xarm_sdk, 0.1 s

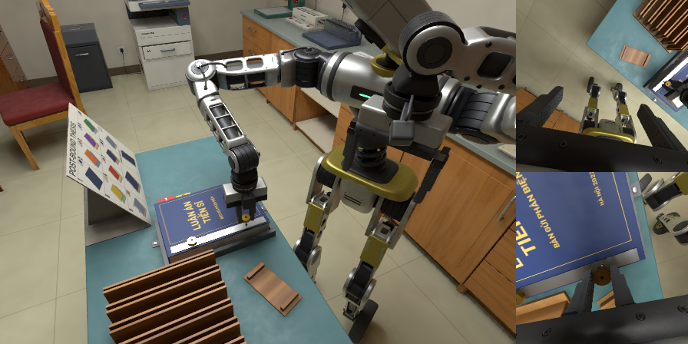R 366 -188 100, 0 0 -100, -83 55 1, 25. L 383 128 433, 0 0 -100, 0 -100 0, 110. Base. Camera 802 208 755, -60 -48 -64, -63 77 1
right.set_servo_cartesian([365.9, -188.4, 100.2, 179.6, 0.1, -123.6])
right.set_gripper_position(192)
left.set_servo_cartesian([383.2, 127.6, 433.4, 180.0, 0.0, 0.1])
left.set_gripper_position(850)
base.move(0.0, 0.0, 0.0)

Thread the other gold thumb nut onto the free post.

right.set_servo_cartesian([365.9, -188.4, 93.9, 179.7, 0.1, -123.7])
right.set_gripper_position(0)
left.set_servo_cartesian([383.1, 127.7, 433.4, 180.0, 0.0, 0.1])
base.move(0.2, 0.0, 0.0)
